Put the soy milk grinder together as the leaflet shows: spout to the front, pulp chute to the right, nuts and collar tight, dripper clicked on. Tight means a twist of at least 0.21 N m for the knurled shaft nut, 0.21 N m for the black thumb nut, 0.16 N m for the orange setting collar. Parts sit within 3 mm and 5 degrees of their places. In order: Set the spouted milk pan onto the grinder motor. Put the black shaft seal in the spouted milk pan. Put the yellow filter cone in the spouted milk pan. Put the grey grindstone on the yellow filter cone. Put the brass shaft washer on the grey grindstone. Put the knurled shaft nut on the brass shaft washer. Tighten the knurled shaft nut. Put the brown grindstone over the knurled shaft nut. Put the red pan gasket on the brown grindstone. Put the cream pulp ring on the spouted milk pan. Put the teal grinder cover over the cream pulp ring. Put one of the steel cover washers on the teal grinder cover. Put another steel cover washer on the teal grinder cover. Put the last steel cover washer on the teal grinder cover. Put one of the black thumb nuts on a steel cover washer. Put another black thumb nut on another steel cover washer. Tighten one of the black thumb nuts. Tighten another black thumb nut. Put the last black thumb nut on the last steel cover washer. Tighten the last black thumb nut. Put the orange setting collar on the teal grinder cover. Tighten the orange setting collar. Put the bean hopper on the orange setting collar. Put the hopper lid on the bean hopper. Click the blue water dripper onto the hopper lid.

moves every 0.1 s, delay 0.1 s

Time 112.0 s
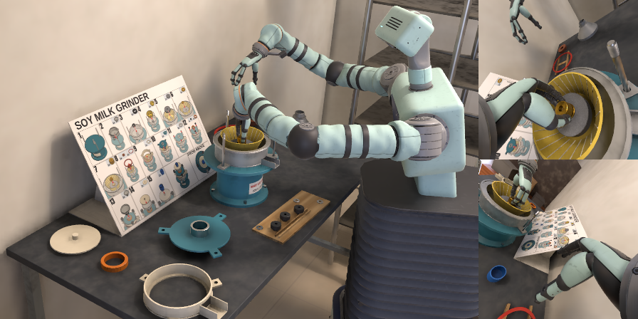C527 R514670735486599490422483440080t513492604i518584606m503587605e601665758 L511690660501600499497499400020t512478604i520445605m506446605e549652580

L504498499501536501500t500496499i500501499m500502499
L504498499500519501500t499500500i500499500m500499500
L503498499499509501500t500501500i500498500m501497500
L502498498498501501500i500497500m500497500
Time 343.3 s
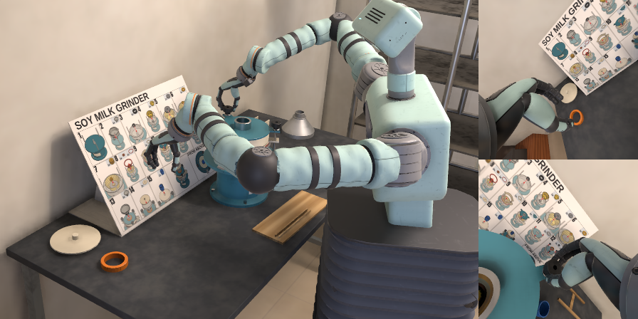C527 R499674683500600499421501562023t512521604i520557605m506556605e581606697 L459669568500600499592500461040t513487604i520435606m505435605e515628493

R499497499501556500500
R500496499502555500500
R500496499502546499500t502509498i499497499m500497499
R500496500501528499500t500501500i500499500m500499500
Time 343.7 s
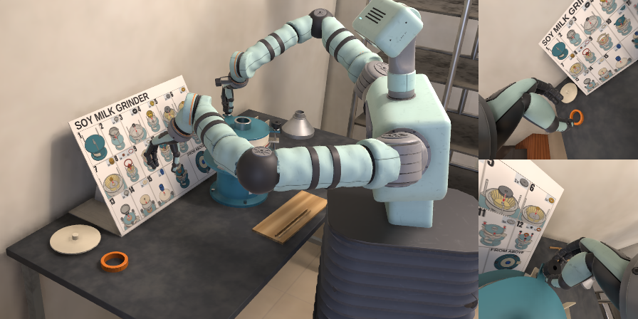C527 R499674683500600499491501600023t511521604i520557605m506556605e564602687 L459669568500600499592500461040t513487604i520435606m505435605e515628493

R500496500501514500500t501499500i500501500m500501500
R501497500501508500500t501499500i500502500m500501500
R501497500501494500500t502499500i500503500m500502500
R500498499500470500500t502498500i500503500m500503500
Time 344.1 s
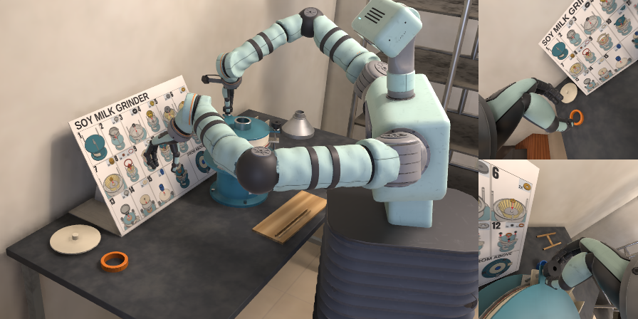C527 R499674683500600500510500599028t510518605i520559605m506558605e562601686 L459669568500600499592500461040t513487604i520435606m505435605e515628493

R500499499500452500500t502497500i500503500m500503500
R501499500500446500500m500503500e539510524
R502498500500445500500t500499500
R501498499500444500500
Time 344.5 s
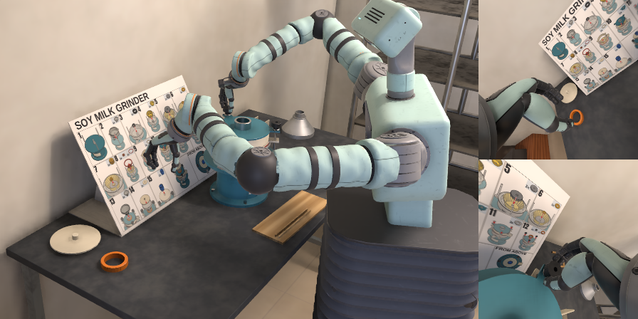C527 R498674683501600500443500582034t512515605i520562605m506562605e578605696 L459669568500600499592500461040t513487604i520435606m505435605e515628493

R501499498499445500500t500501500
R501499499499448500500
R501498499499450501500
R501498499499452501500
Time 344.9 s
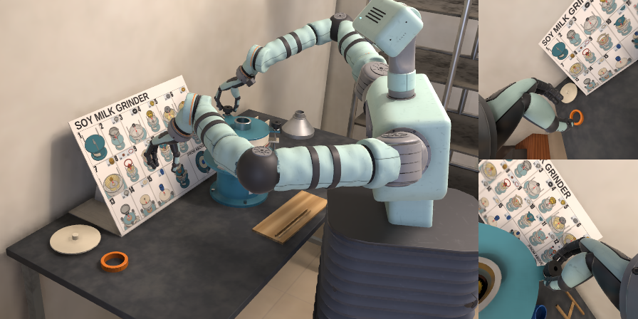C527 R499674683502600501401502516034t512516605i520562605m506562605e590608700 L459669568500600499592500461040t513487604i520435606m505435605e515628493

R500498500499453501500t501502500i500499500m500498500
R500498500499451500500t501505500i500495500m500494500
R500498499499449500500t500505500
R500497497498459501500t500505500i500495500m500494500
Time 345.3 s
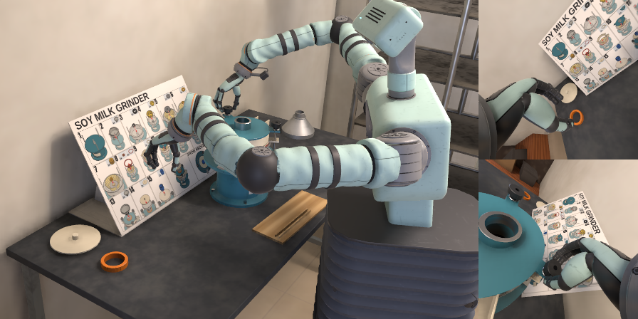C527 R499674683501600502416502445028t513518605i520560605m506559606e586612701 L459669568500600499592500461040t513487604i520435606m505435605e515628493

R500497497498475501500t500502500i500499500m500499500
R501498497499489500500t500509498i500498499m500497498
R502498497500497500500t501513497i499496499m500496498
Rt500511497i499497499m500497498
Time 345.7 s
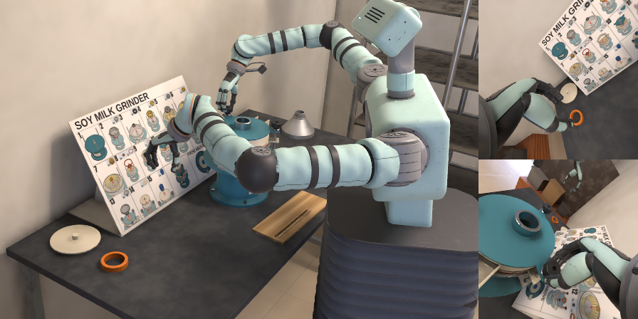C527 R498674683500600500439500421025t513519605i520557605m505556605e582614700 L459669568500600499592499461040t513487604i520435606m505435605e515628493

Rt501512497i499496499m500496498
R501498498500501500500t501514497i500495499m500495498
R501498498500519500500t501515496i500494499m500494498
R501498499501541499500t501516496
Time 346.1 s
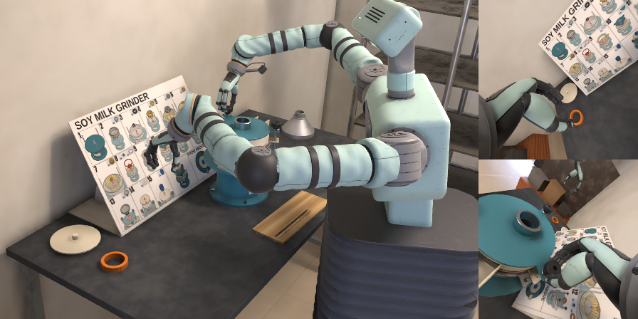C527 R499674683500600500430500429024t512520604i520557605m506556605e584614701 L459669568500600499592499461040t513487604i520435606m505435605e515628493

R501498499500549500500t502516496
R501498499500548501500
R501498498500546501500
R500498498500546501500
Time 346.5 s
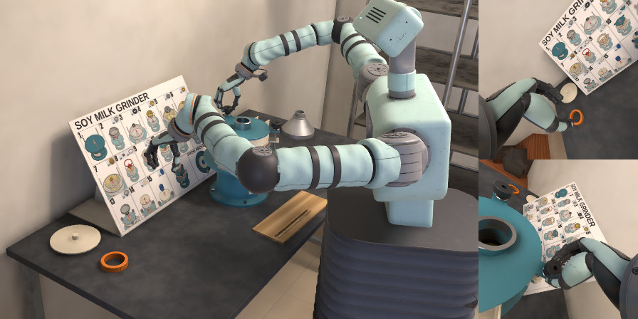C527 R499674683501600500400501493023t511521604i520557605m506557605e591609701 L459669568500600499592500461040t513487604i520435606m505435605e515628493

R500497499500547501500
R500497499501550501500t504515496i499494498m499493498e476494493
R500497499501554501500
R500497499501556501500
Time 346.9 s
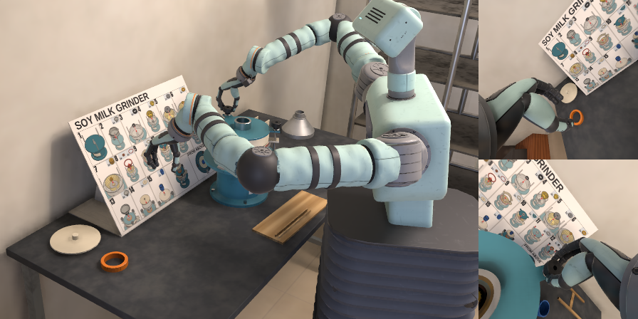C527 R499674683501600499423501563023t512521604i520557605m505556605e583607698 L459669568500600499592499461040t513487604i520435606m505435605e515629493

R500497499501556500500
R500497499501555500500e452488474
R500497499501552500500t503512497i499495499m500496499
R500496500502536500500t501504500i500498500m500498500
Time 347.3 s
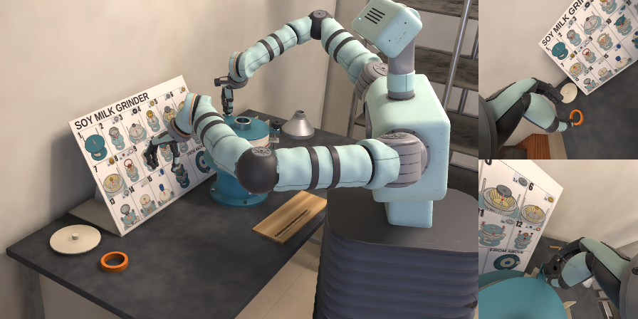C527 R499674683500600499493501600024t512520604i520557605m505556605e565603689 L459669568500600499592500461040t513487604i520435606m505435605e515628493

R500496500502519499500t500499500i500501500m500501500
R501497500501509500500i500501500
R501498499500502500500t501499500i500502500m500502500
R501498499500480500500t501498500i500503500m500502500
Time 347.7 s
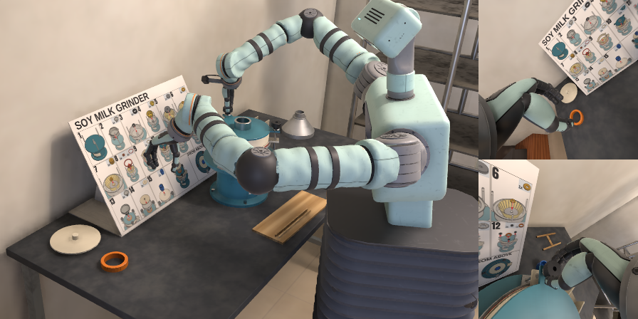C527 R499674683500600500510500599027t511518605i520558605m505558605e561602685 L459669568500600499592500461040t513487604i520435606m505435605e515628493

R500498500500457500500t501497500i500504500m500503500
R501498500500447500500i500502500m500503500
R502499500500446500500
R501499499499445501500t501500500m500502500
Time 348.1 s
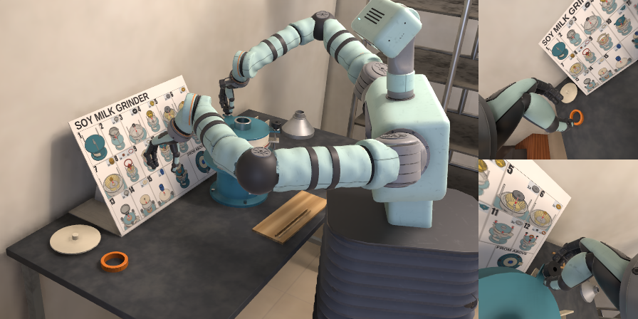C527 R499674683501600500442500581033t512515605i520561605m505561605e576607696 L459669568500600499592500461040t513487604i520435606m505435605e515628493

R500498499499445501500i500501500
R501498499500447500500
R501499498499449500500
R501498499499451500500m501500500e509501502
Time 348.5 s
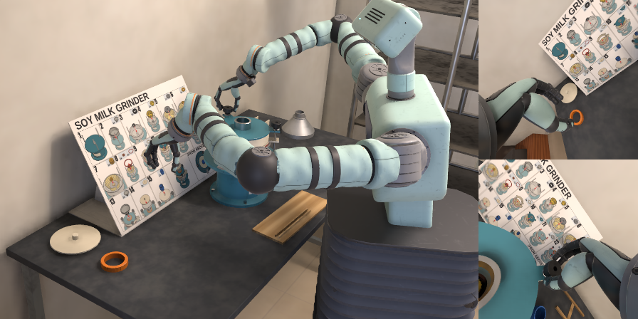C527 R499675683502600501401502514034t513516605i520562605m505563605e590609701 L459669568500600499592500461040t513487604i520435606m505435605e515629493

R500497500499453501500
R500498500499453501500t500506500i500496500m500495500
R501499499499449500500
R500497497498454501500i500496500m500494500
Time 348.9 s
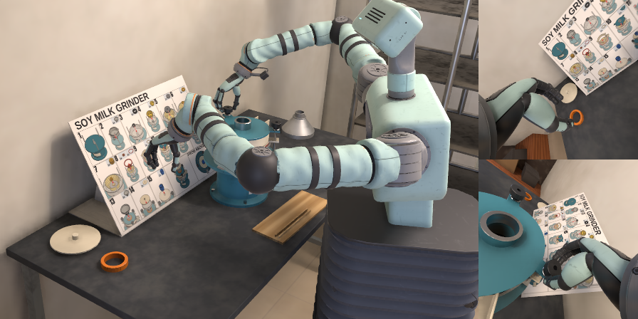C527 R499674683501600502418502444028t513519605i520560605m505559606e587612701 L459669568500600499592500461040t513487604i520435606m505435605e515628493

R500497497498469501500t500500499i500496500m500494500
R500498498499494500500t500505499i499499500m500499499
R501498499500526499500t500512497i499497499m500497498
R502498499500546500500t501518496i499495499m500496498
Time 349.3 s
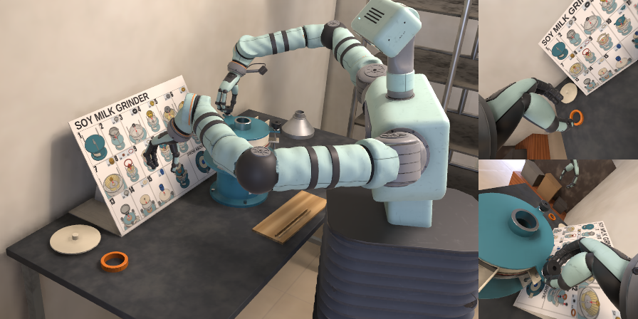C527 R498674683501600501423501437025t512520604i520558605m505557605e586613701 L459669568500600499592499461040t513487604i520435606m505435605e515628493

R502498498500549501500t502518496i499493499m500494498
R501497498500547501500t503517496i499492498m500493498
R500497497500547501500t504515496m500492497
R499498497500548501500
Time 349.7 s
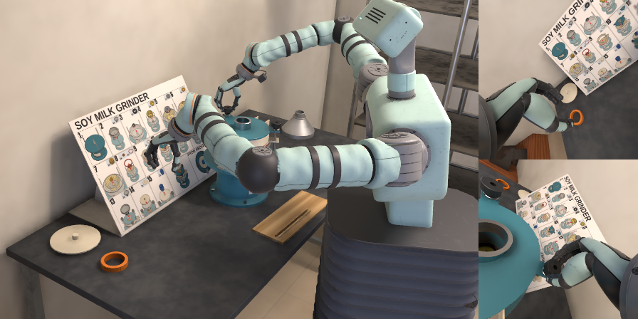C527 R499674683501600500400501504023t511522604i520558605m505557605e591609701 L459669568500600499592499461040t513487604i520435606m505435605e515628493

R499497498500550501500
R499497498501553501500
R499497499501555501500t505517495e461492487
R499497499501556501500
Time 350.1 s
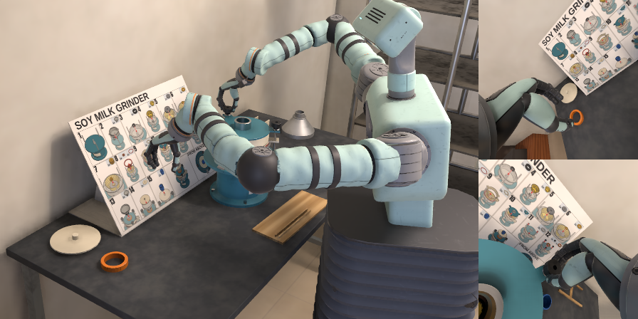C527 R499675683500600499432501574023t511521604i520557605m506556605e580608698 L459669568500600499592500461040t513487604i520435606m505435605e515628493

R499497499501556500500
R500496499501554499500
R500496499502539500500
R499496499502517500500
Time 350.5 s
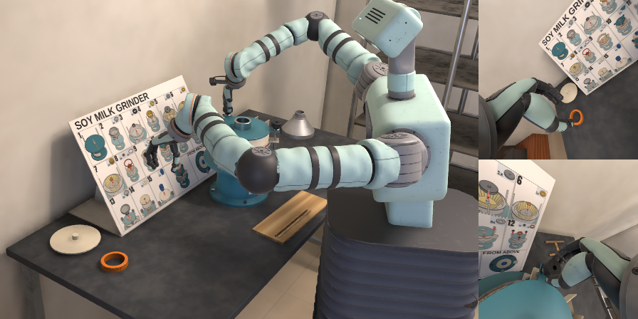C527 R499675683500600499500501600023t511521604i520557605m505556605e564604689 L459669568500600499592499461040t513487604i520435606m505435605e515628493

R500496500
Rt506517495m499494498
R501498499500500500500
hold
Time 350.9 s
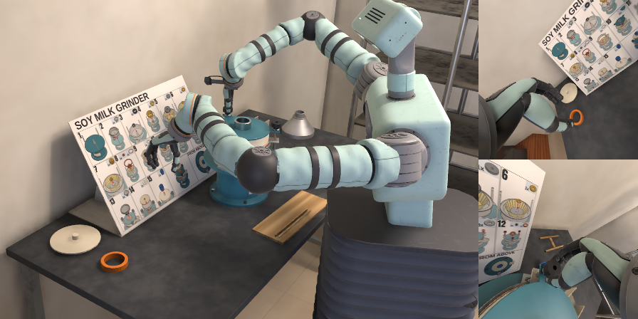C527 R499675683500600499503501600023t512521604i520558605m505556605e563604688 L459669568500600499592500461040t513487604i520435606m505435605e515628493

hold
hold
hold
R501498499
hold
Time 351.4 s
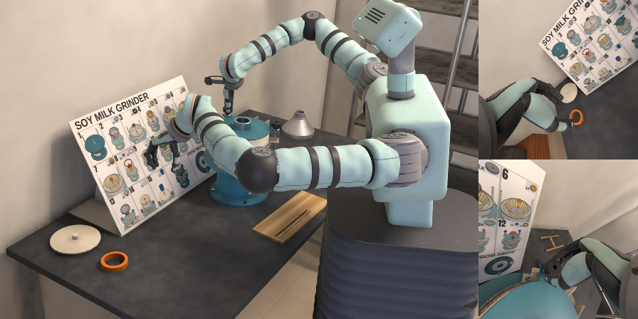C527 R499675683500600499503501600023t513522604i520558605m504556605e563604688 L459669568500600499592500461040t513487604i520435606m505435605e515628493

hold
hold
R501498499
hold
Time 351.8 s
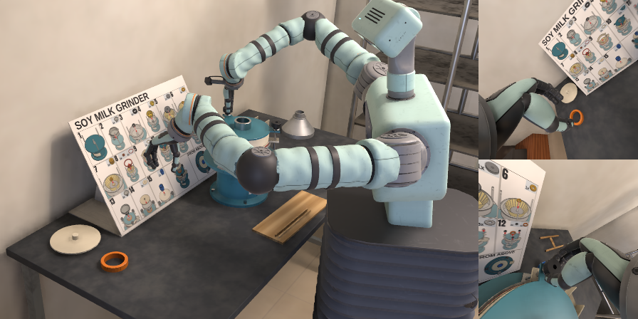C527 R499675683500600499503501600023t513522604i520558605m504556605e563604688 L459669568500600499592500461040t513487604i520435606m505435605e515628493

hold
hold
R500497500500504500500t502511498i499494499m500496499
R499496501501508500500t501503500i500498500m500499500
R499496501501507500500t500499500i500501500m500501500
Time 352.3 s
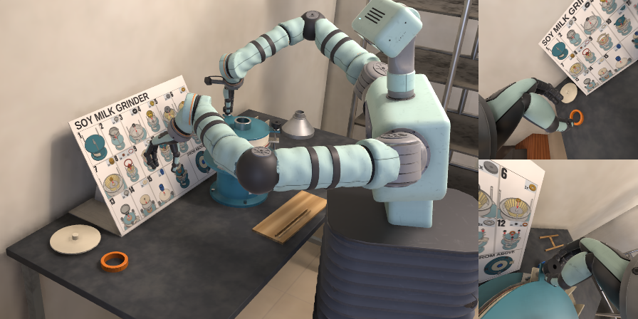C527 R499675683500600499507501600024t513521604i520558605m504556605e562604687 L459669568500600499592500461040t513487604i520435606m505435605e515628493

R500497500501501500500i500502500m500502500
R500498500500480500500t502500500i500503500m500502500
R500498500500458500500t502499500i500503500m500503500
R501498500500448501500t501498500i500503500m500503500
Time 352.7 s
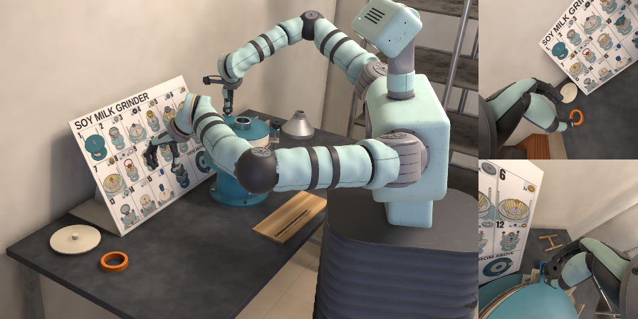C527 R499674683501600500489500599028t513519605i520560605m504559605e568606691 L459669568500600499592499461040t513487604i520435606m505435605e515628493

R501498500499445501500t500498499i500501500
R501498499500444500500
R501499499500445500500
R501499499499447500500
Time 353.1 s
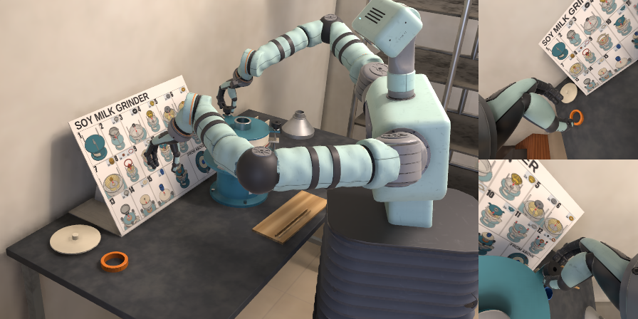C527 R499674683501600501419501559033t514517604i520562605m504561605e585610700 L459669568500600499592500461040t513487604i520435606m505435605e515628493

R501498498499448500500m501501500
R501498499499451501500t499500501
R501498500499453501500
R500498500499452501500t499504501i500495500m500495500
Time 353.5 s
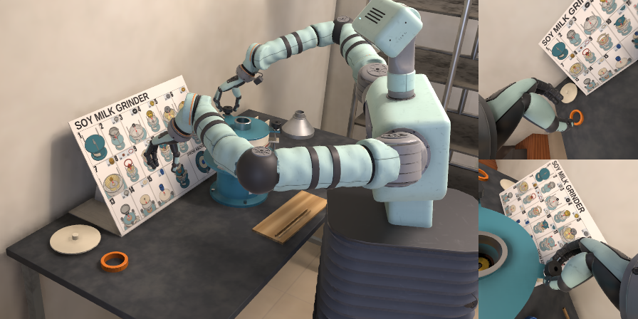C527 R499675683502600501401502487033t513516604i520562605m505562605e591611701 L459669568500600499592500461040t513487604i520435606m505435605e515628493

R500498498498449500500t500505500
R500497497498454501500t500506500i500495500m500495500
R500497497498469501500t500501500i499500500m500495500
R500497498499494500500t500505499i500499500m500498499
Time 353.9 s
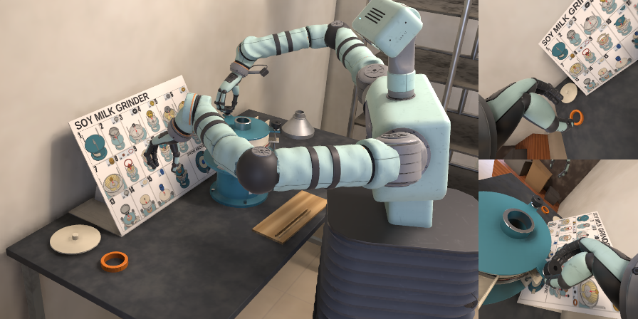C527 R499674683500600500432500427026t513519605i520558605m505558606e584616701 L459669568500600499592499461040t513487604i520435606m505435605e515628493

R501498499500526500500t500512497i500496499m500497498e511489500
R502498499501546500500t501518495i499492498m500495497
R502497498500549500500t502518495m500494498
R501497498500547501500i499491498m500493498
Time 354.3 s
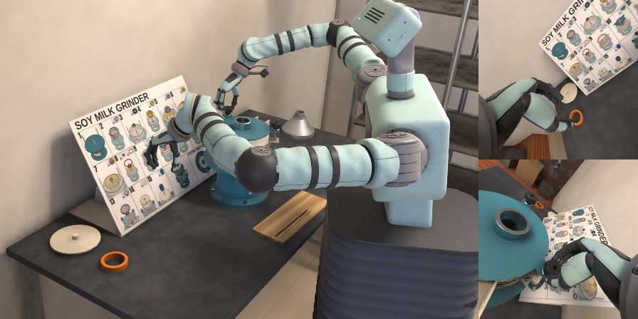C527 R499675683501600501408501461023t511521604i520558605m505557605e590611701 L459669568500600499592500461040t513487604i520435606m505435605e515628493

R500498498500547501500t504516496m500492498
R500497498500548501500
R500497498500550501500
R499497498501553501500
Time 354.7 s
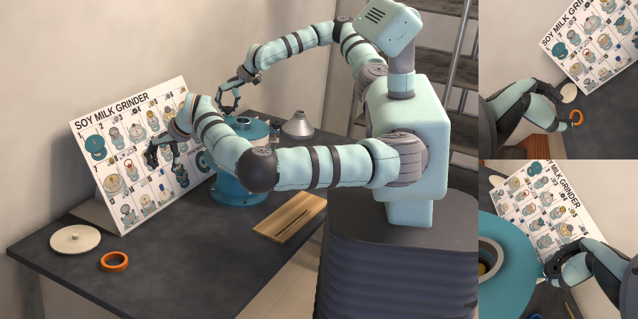C527 R499675683501600499405501531023t511521604i521557605m505556605e587609700 L459669568500600499592499461040t513487604i520435606m505435605e515628493

R500497498501555501500
R500497498501555500500t505518495e456493483
R500497499501556500500
R500497499502555500500t505516496i498493498m500494498
